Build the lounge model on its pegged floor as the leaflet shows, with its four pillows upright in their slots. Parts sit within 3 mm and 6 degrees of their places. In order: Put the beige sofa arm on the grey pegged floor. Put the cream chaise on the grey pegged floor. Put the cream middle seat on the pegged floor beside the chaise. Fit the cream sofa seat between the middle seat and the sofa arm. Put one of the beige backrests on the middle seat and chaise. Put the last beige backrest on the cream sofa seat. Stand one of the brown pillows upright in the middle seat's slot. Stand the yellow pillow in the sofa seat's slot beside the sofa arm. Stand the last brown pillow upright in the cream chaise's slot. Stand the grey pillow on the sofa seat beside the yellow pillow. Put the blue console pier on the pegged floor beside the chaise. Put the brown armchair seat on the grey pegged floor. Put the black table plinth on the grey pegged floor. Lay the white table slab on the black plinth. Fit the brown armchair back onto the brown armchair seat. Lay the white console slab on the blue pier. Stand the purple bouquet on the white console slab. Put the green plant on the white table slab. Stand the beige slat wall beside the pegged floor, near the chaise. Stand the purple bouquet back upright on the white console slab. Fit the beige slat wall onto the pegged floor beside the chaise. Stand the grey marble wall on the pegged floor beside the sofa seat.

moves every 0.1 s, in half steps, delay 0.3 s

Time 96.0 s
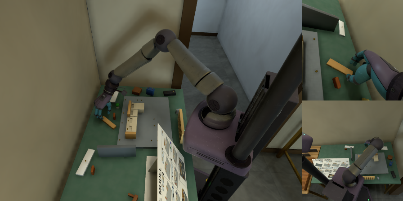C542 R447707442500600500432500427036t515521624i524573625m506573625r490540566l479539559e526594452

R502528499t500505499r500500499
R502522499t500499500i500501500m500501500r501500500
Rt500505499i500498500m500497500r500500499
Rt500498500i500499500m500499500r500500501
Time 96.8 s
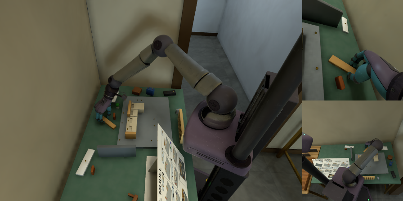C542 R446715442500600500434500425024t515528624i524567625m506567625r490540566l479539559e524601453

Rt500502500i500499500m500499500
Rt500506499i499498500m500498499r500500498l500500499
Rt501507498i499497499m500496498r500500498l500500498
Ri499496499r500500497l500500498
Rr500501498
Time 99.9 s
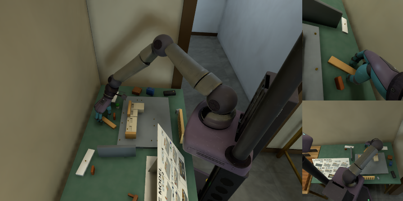C542 R446714441500600500434500425036t514521625i524572626m506572625r490540566l478539559e524601452

hold
R502492499
hold
hold
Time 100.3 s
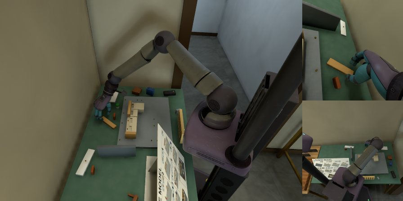C542 R446708442500600500434500425036t514521625i524572626m506572625r490540566l478539559e525596452

R500496500
R500494500
hold
R502496499
hold
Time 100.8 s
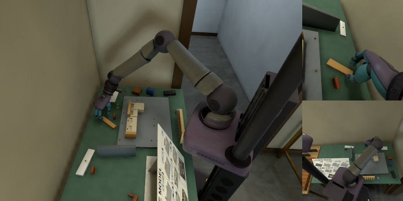C542 R446707442500600500434500425036t514521625i524572626m506572625r490540566l478539559e525596452

hold
R502512499500498500500
R503526498500496500500t501505500i500496500m500496500
R503536498500494500500t501508498i500496499m500497499r500500499
R503534498t500503500i500496500m500496500r499500500
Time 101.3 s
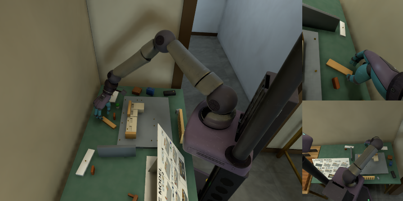C542 R446707441500600500434500425036t514521625i524572626m506572625r490540566l478539559e525595451

R502528499t500507498i499496499m500497499r500500499
R503520498t500498500i500501500m500501500r500500501
R503510500t500498500i500501500m500500501
R503504500m500500501
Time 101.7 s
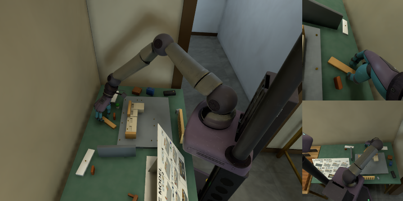C542 R446713441500600500436500423026t515527624i524568625m506568625r490540566l478539559e524600452

Rm500499500
Rt500504500i500496500m500494499
hold
Ri500496500m500495500
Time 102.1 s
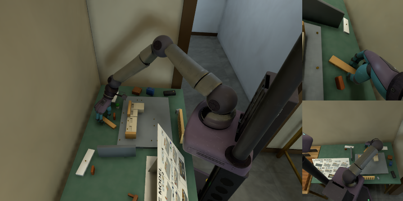C542 R446715441500600500436500423027t515526624i524568625m506568626r490540566l478540559e524602453

Rt500498500i500496500m500501500
Ri500495500
Rt500503499i500499499m500498499r500500499
Rt501509498i499499499m500495499r500501498l501500499
Rr500500497l501500498
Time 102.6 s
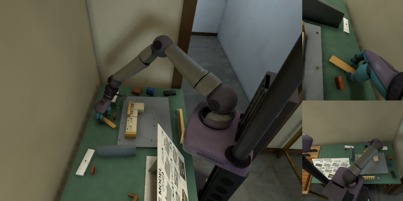C542 R446715441500600500436500423021t515528624i524564625m506564625r490540566l478540559e524602453

Rt501507499r500500497
Rt500504500i500498500r500500498
Rl500500499
hold
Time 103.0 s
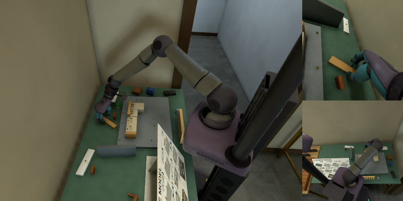C542 R446715441500600500436500423016t515531623i523562625m506562625r490540565l479540558e524602453

R502498499t500503499m500498499r500501499
Rt500504499i500499500m500497499l500500499
Rt500505498i500498499r500501498
Rt501506498m500496499l500501498
Rt501507498i500498499
Rt500503499i500502500m500499499l501500500
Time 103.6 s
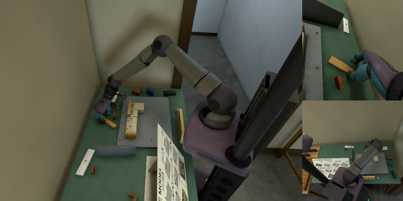C542 R446714441500600500436500423013t515533623i523561625m506561625r490541562l479540556e524602453

Rt500494501i500509501m500506500r500500502l500500502
Rt499487501i500514501m500512500r500499505
Rt499485501i501512501m500512501l500500502
Rt500487501l500500502
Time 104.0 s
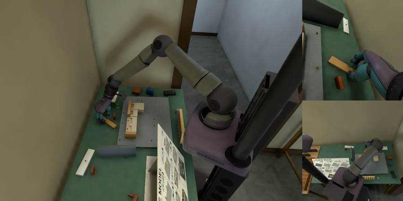C542 R446714441500600500436500423012t516534623i523560624m507562625r490541561l479540555e524601453

Rt500495500
Rt500499500i500501500
Rt500501500l500499501
R502486499t500501500
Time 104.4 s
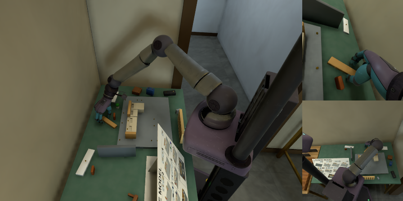C542 R446714441500600500436500423041t515518624i524574625m507574625r490540566l478540558e524601453

R502470499
R502446499l501500501
R503432500
R503434500
R503448500
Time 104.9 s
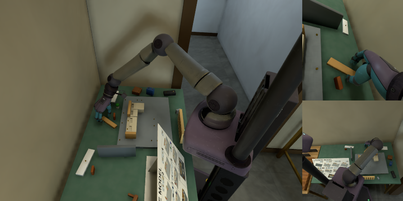C542 R446711441500600500436500423041t515519624i524574625m507574625r490540566l478539559e524600452

R502468499
hold
hold
hold
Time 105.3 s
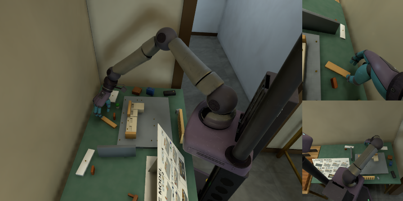C542 R446701441500600500436500423041t515519624i524574625m507574625r490540566l479539560e526592451

hold
Rt500498501i499503501m499498499
Rt500490502i498513502m499485490
Rt500479501i496523501m499475474
Rt500475499i494522499m500474460
Rt500479497i494517496m502486463
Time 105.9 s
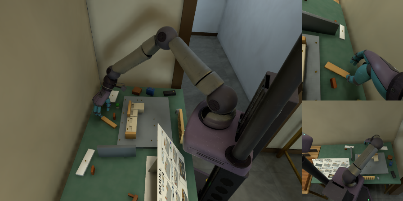C542 R446700441500600500436500423042t515517625i523576626m506573625r490540566l479539560e527591451

Ri495509497m501495480
Rm500498493
Rm500500496
Rt500503501i500496501
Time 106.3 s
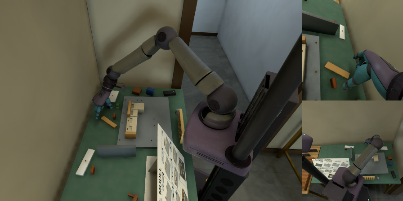C542 R446700441500600500436500423068t515490624i517602625m506544580r490540566l479539560e527591451

R509502496502500503500t500515502i500489502
R517504490505500506500t500516501i500488501
R522506486511498512500t500512500i500488500
R522506486516498518500t500508500i500489500
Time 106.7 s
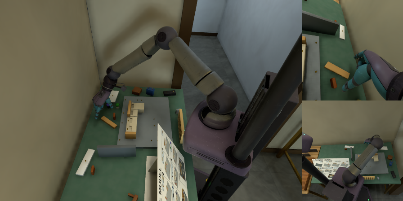C542 R446700441500600500436500423069t515489623i515602625m506544575r490540566l479539560e527591451

R522508486521498526500t500513500i500488500
R526510484524498530500t500503500i500499500
R526510484526498533500t500509499i500494500m500500498r500500499l500500499
R526512484526498533500t500502500m500500499r499500500l500499500
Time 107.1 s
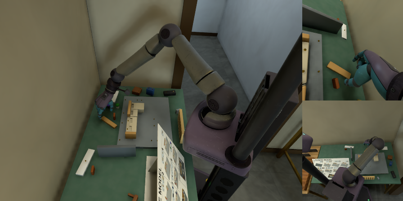C542 R449701439492599507436500423043t515506625i515586626m506544575r490540566l479539560e530588452

R524514485526498533500t500503500i500495500
R524516485526498533500t500503500i500496500
R521518488527498535500t501513498i501487498m500500498r500500498l500501498
R518520487527500535500t500501500i500497500m500500501r501500500l500501500
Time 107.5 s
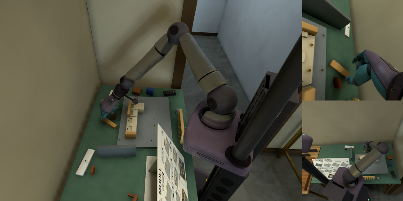C542 R453704437473594522437500422032t515515624i515579626m506544573r490540565l479539559e540589459

R513520491525500531500i500503500r500500501
R510518493521500526500l500500501e550598535
R506516495515498521500e539582524
R505516496511498515500e532564517
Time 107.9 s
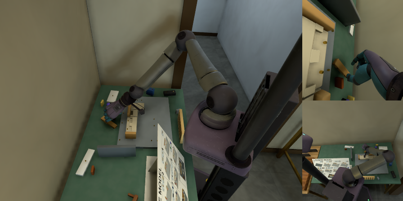C542 R455707436455581537438500422023t515520624i515572625m506544573r490540565l479540559e552602469

R503510498
hold
hold
hold
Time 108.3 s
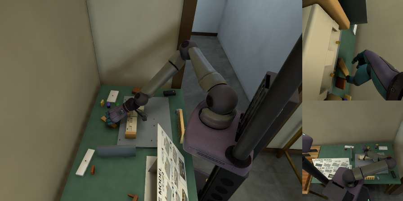C542 R456709435445572543438500421029t515516624i515577625m506544574r490540566l478540560e559617474

hold
R502514499
R502528499501502502500
R502536499
R500534497
R500526497
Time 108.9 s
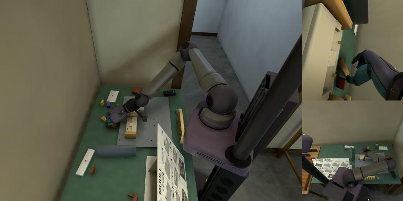C542 R456710435445571543438500421029t515516624i515577625m506544574r490540566l478540560e560619475

R502518499
R502510499
hold
hold
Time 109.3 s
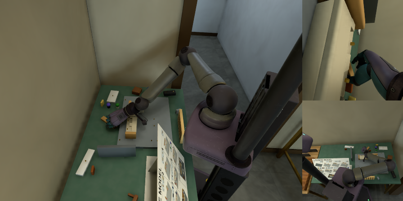C542 R456716435445570544438500422029t515516624i515577625m506544574r490540566l478540560e560626475

Rt500507500i500494500
Rt500513500i500488500
Rt500513500i500488500
Rt500503499i500497499
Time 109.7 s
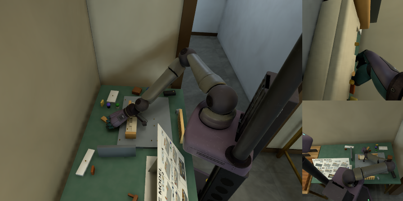C542 R456718435445570544438500422029t515516624i515577625m506544574r490540566l478540560e560628475

Rt501512497i501488497m500500498r500500498l501500499
Rt502523492i503478492m500500497r500500497l501500497
Rt503530489i505472489m500500497
Rm500500497r500500497l501500497
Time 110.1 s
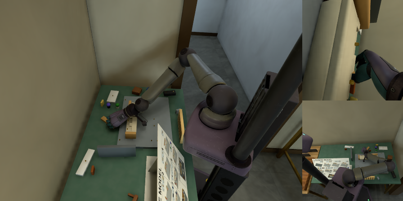C542 R456718435445570544438500422013t515527624i515567625m506544574r490540566l478540560e560628475

Ri505472489m500500497r500500497
Rm500500497l500500498
Ri505472488m500500497r500500497l500500498
hold
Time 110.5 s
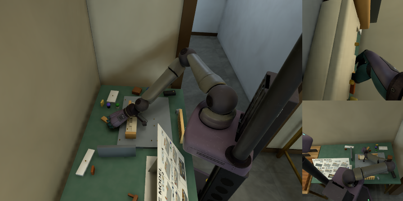C542 R456718435445570544438500422010t515530624i515564625m506544570r490540562l479540556e560628475

R502498499t503527489i503473488m500500497r500501497l500501498
R502480499
R502458499m500500497r500501498l500501498
R502430499t504527490i505474490r500501499e502434499
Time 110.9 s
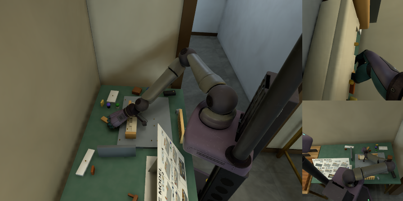C542 R456718435445570544438500422009t515530624i517564625m506544567r490540559l479540554e560627475

R503414500499500498500
R504402502493500493500t503526490m500501499r500501499l500501499
R506402505487500485500t505527489i497473487m500501499r500501499
R514410509481500477500t509527489i496472487r500501499
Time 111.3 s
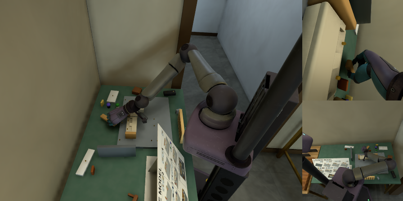C542 R456710435445571544438500422009t515530624i521564625m506544564r490541557l478541552e560621475

R523422515476500470500
R534434523474500467500t511529489i503473488r499501500
R543444528473500465500t505527490i504476491
R551454533473500465500t502526491i504478492
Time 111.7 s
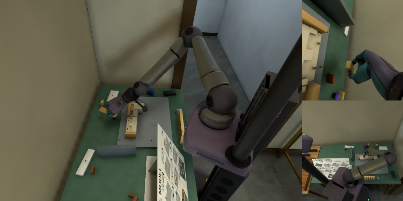C542 R458694436452579538438500422010t513529624i515564625m506545563r490542556l478542551e559598470

R557464535471500464500t500524491i504479492
R560472538471500464500t499522492i504479492e490446455
R561480540471500464500t498521493i503480493
R561486540473500465500i503479492
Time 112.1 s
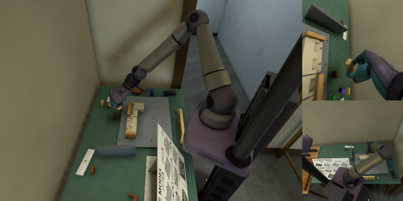C542 R466685441470592523438500422010t520530624i515564625m507545563r489543556l478542551e559576459

R562492539474500464500
R564496540473500463500
R564498540473500463500
R564500540471500464500t501523492i504478492
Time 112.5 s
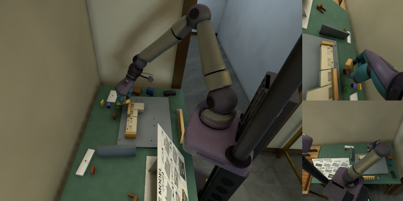C542 R477682447490599507438499422010t518529624i515564625m507545563r489543556l478542551e557568453

R562502539473500465500
R562506539473500465500
R562508539473500465500t500524491i503477491
R562512539471500464500
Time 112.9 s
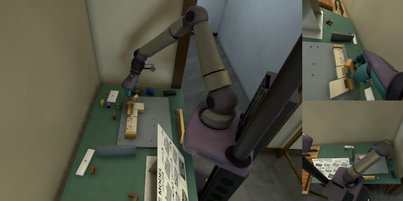C542 R489681453512599490438499422010t517529624i516564625m507545563r489543556l478542551e555570454

R561516537473500463500
R559524534473500463500
R555532532473498465500
R543540526475500469500
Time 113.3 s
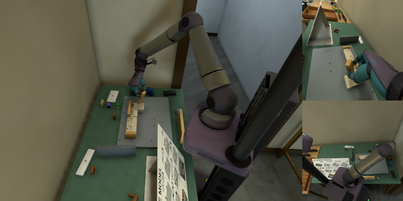C542 R501683460533591473437499422010t516529624i515564625m507545563r489543556l478542551e553578459

R529546516479500474500
R516544508486500481500
R507538503
R504524499
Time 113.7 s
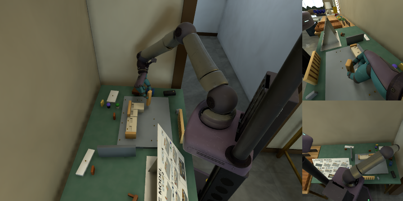C542 R510688465550576459437499422010t516530624i515564625m507545563r489543556l478542551e549591465

hold
R500502497
hold
hold
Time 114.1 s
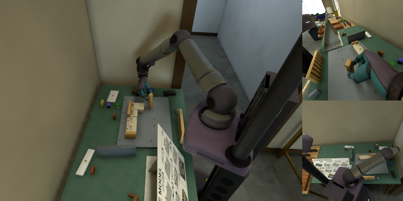C542 R512694466555571456437500422010t516530624i515564625m507545563r489543556l478542551e546601467

hold
hold
R500498497
hold
Rt500523492
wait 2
R500500497498500501500
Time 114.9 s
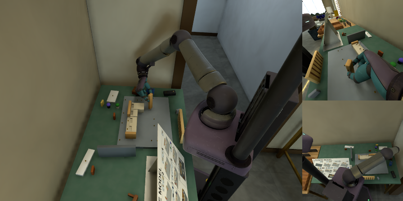C542 R511694465555571456437500422010t515530624i515564625m507545563r489543556l478542551e546601467

R502502499498500504500
R502504499496500505500t504522492i504478491
R503506498
R503508498
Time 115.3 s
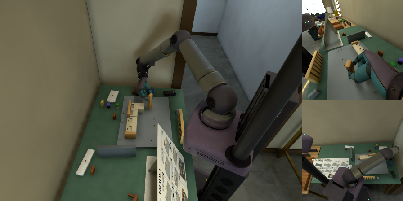C542 R511694465554571456437499422010t513530624i515564625m507545563r489543556l478542551e546601467

R502510499t503524491i504477491
R502510499t504527490i505475490
R502510499
R502508499t504527490i502474489
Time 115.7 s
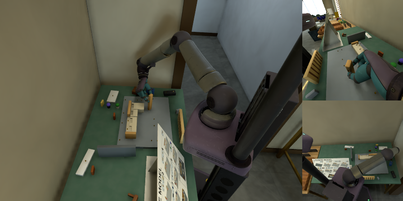C542 R512696465553572455437497422010t514529624i515564625m507545563r489543556l478542551e547603468

Rt508527490i494473488
Rt512525490i491474487
Rt515524490i493472486
Rt517527489i501474488
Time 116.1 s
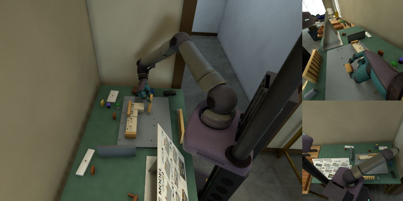C542 R512698465553572455437497422004t508534622i531561625m507545563r489543556l478542551e546604468

R503502500t518529489i502478491
hold
hold
Rt502528489
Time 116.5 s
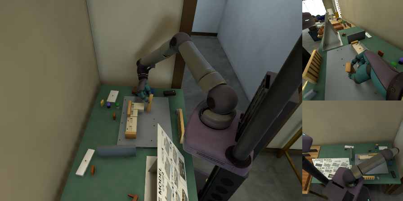C542 R511697465553572454438496422011t512528624i519562624m507545563r489543556l478542551e546604468

Rt497526490
Rt497517495i503484495
Rt500504499i501496499
Rt501499500i500501500
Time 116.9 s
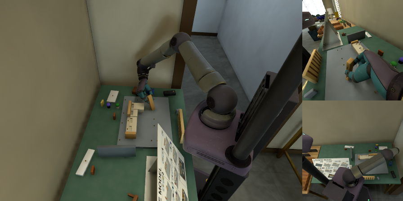C542 R512698465553572455437497422009t525530624i515564625m507545563r489543556l478542551e546604468

Rt501497500i500503500
Rt500493500i500506500m500500501r500500501l500500501
Rt495488500i500511500m500499505r500499502l501498503
Rt493491500i500508500m500500506r500498506l501498506
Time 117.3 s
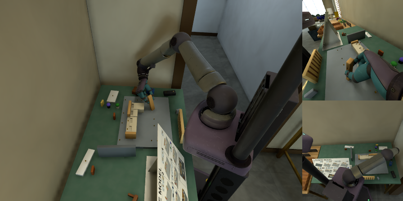C542 R512698465553572455437497422012t525529624i515566625m507545563r489543556l478542551e546604468

Rt493496500i500503500m500500506r500499504l500499503
Rt495500500m500500506l501498503
Rm500499505r500500502l501499503
hold
